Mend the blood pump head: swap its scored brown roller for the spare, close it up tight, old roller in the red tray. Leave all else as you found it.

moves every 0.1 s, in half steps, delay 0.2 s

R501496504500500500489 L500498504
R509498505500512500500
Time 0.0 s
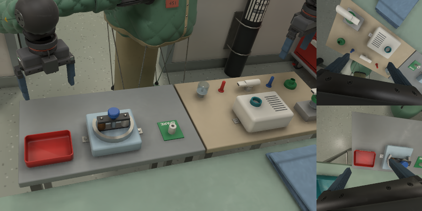C543 R447640402500600500579500561110e370638487 L628628465500600500421500439110e690593574

R522500506500530500466e513500484
R540504510500552500500 L501496502
R559508513500574500500
R569510516500588500476
R571510517500592500500
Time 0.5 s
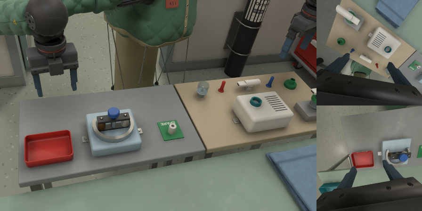C543 R453641403500600500593500536076e372638485 L628628465500600500421500439110e690593574

R571510517500594500493
R569510518500594500500
R569510516497594499500
R569510516499592498500
R569514516500594500500
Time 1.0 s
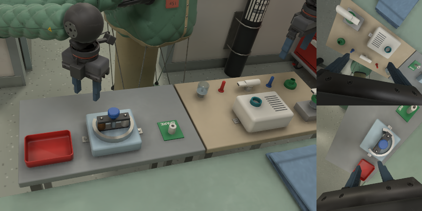C543 R474645407500600500584500445048e378633477 L628628465500600500421500439110e690593574

R562526514500594500500
R550538513499590498500
R529536508499570498500
R510526505500546500500
R501514504500524500500
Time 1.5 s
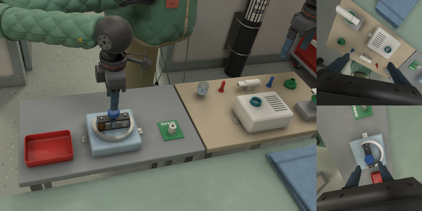C543 R488653410500600500519500402048e382629472 L628628465500600500421500439110e690593574

hold
hold
hold
hold
hold
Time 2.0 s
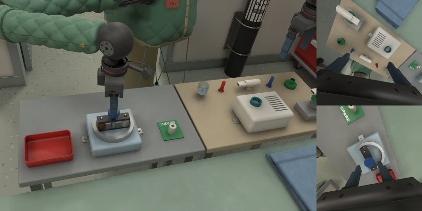C543 R488656410500600500508500400048e382629472 L628628465500600500421500439110e690593574

R500492506
hold
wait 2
R501504502
R501516502
R499528503
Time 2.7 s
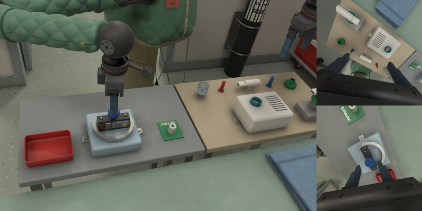C543 R488655410500600500509500400048e382629472 L628628465500600500421500439110e690593574

R499534503
R501526502
R501514502
R501506504
R501504504500500500460
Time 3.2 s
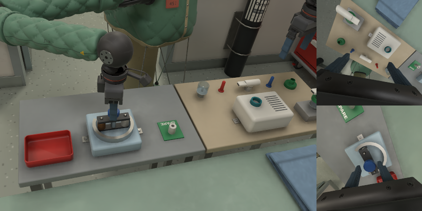C543 R488663410500600500509500400048e381631473 L628628465500600500421500439110e690593574

R501502504500500500460
R499500503500500500460
hold
hold
hold
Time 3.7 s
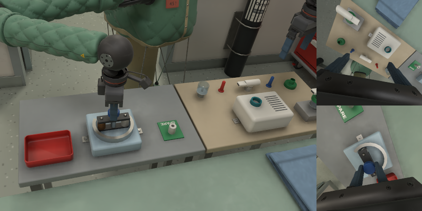C543 R488664410500600500509500400032e381631473 L628628465500600500421500439110e690593574

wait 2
R500498504500454500500
R500498504500408500500
R500498504500390500500
R500500504500386500500
R500500504500386500500
R500500504500386500500
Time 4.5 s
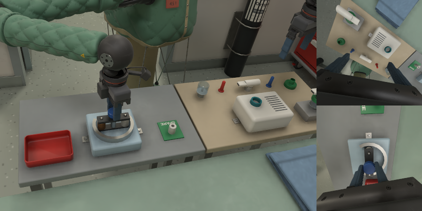C543 R488664410500600500566500425032e381631473 L628628465500600500421500439110e690593574

R500500504500388500500
R500500504500386500500
R500500504500386500500
R500500504500388500500
R500500504500388500500
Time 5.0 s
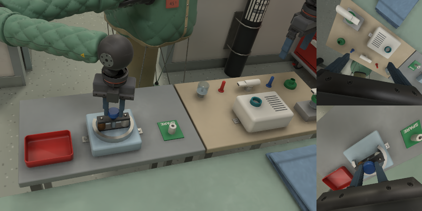C543 R488664410500600500598500521032e381631473 L628628465500600500421500439110e690593574

R500500504500386500500
R500500504500386500500
R500500504500386500500
R500500504500388500500
R501500504500388500500
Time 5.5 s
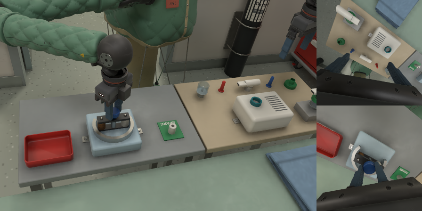C543 R488664410500600500541500591032e381631473 L628628465500600500421500439110e690593574

R501500504500386500500
R500500504500388500500
R500500506500386500500
R500500506500386500500
R500500506500388500500
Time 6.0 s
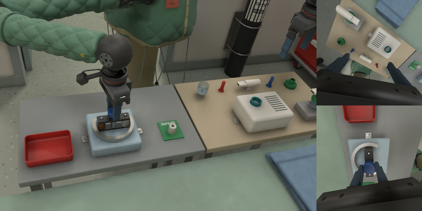C543 R488664410500600500443500582032e381630473 L628628465500600500421500439110e690593574

R500500506500388500500
R500500506500388500500
R500500506500388500500
R500500506500404500500
R500500506500426500511
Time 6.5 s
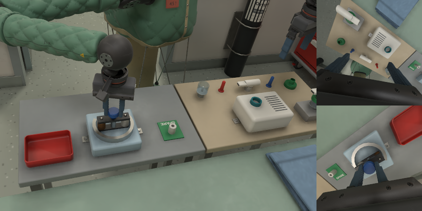C543 R488664409500600500402500481032e381630473 L628628465500600500421500439110e690593574

R500500504500458500500
R500500504500488500500
R499496503498528501500
R501496502498562501500
R501496504500582500500
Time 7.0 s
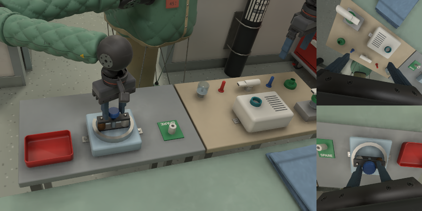C543 R488664410500600500417500444043e381631473 L628628465500600500421500439110e690593574

R501496504500596500500
R499496503500606500500
R499496503500612500500
R499496503500612500500
R501496504500614500500
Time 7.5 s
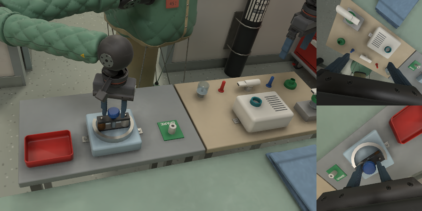C543 R488664410500600500403500525043e381630473 L628628465500600500421500439110e690593574

R501496504500610500500
R501496502500610500500
R499496503500610500500
R499496503500614500500
R500496504500610500500
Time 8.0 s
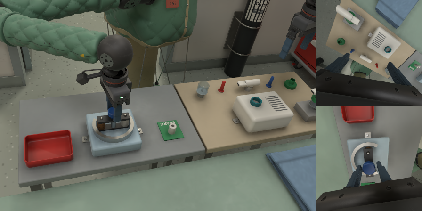C543 R488664410500600500463500593043e381630473 L628628465500600500421500439110e690593574

R501496504500610500500e507492491
R501496504500612500500
R501498502500610500500
R499494503500612500500
R500496504500612500500
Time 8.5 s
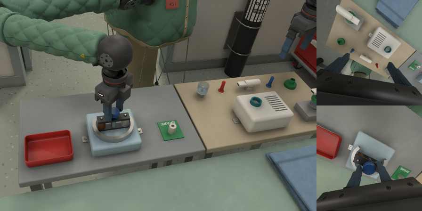C543 R488664410500600500562500579043e381631473 L628628465500600500421500439110e690593574

R500496504500612500500
R501496502500612500500
R501496502500612500500
R499496503500612500500
R500496504500612500500
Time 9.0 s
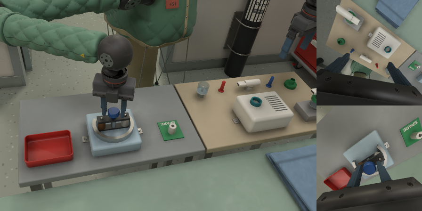C543 R488664410500600500597500475043e381630473 L628628465500600500421500439110e690593574

R500498504500612500500
R501496504500604500500
R501496502500588500500
R501496502498566501460
R499496503498536501460e506496493 Le497506488
